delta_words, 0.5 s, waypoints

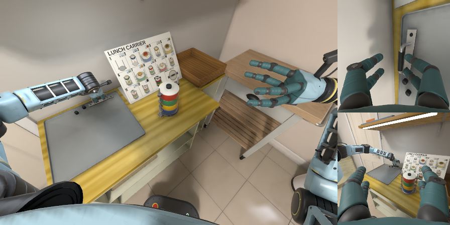R 228 211 273, -95 7 32, 32 3 95, 112, tips 19 -66 131, 19 66 131, -19 66 131, -19 -66 131. L -413 490 535, -39 74 55, 43 67 -60, 43, tips 19 30 131, 19 -30 131, -19 -30 131, -19 30 131. Base. Camera 565, 0 78 62, 100 0 0

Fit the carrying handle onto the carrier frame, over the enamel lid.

R right 1 tipaway 0 L down 24 near 2 tipaway 0 open 1t500500500i500500500m500499500r500500500 B500500500
